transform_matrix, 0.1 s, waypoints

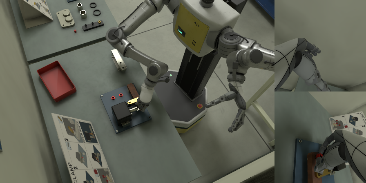R 544 128 79, 22 -24 -95, 73 68 0, 2, tips 18 39 122, 21 67 123, 7 47 71, -11 44 63. L 448 479 441, 89 2 -45, 10 -98 15, 104, tips 9 10 133, 25 -112 135, 6 -113 135, -11 -113 131. Base. Camera 934 567 1282, -31 -38 -87, -80 60 3
right matrix: -0.644 0.731 0.223 0.544 0.692 0.682 -0.238 0.128 -0.326 0.001 -0.945 0.079; gripper: 0.002; thumb: 0.018 0.039 0.122; index: 0.021 0.067 0.123; middle: 0.007 0.047 0.071; ring: -0.011 0.044 0.063
left matrix: 0.441 0.096 0.893 0.448 0.181 -0.983 0.017 0.479 0.879 0.154 -0.451 0.441; gripper: 0.104; thumb: 0.009 0.010 0.133; index: 0.025 -0.112 0.135; middle: 0.006 -0.113 0.135; ring: -0.011 -0.113 0.131
base: 0.000 0.000 0.000

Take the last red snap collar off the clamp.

right matrix: -0.647 0.729 0.223 0.543 0.689 0.685 -0.237 0.129 -0.325 0.000 -0.946 0.101; gripper: 0.001; thumb: 0.021 0.063 0.110; index: 0.023 0.046 0.111; middle: 0.007 0.048 0.068; ring: -0.011 0.045 0.061
left matrix: 0.439 0.096 0.893 0.448 0.180 -0.984 0.017 0.479 0.880 0.153 -0.449 0.442
base: 0.000 0.001 0.000
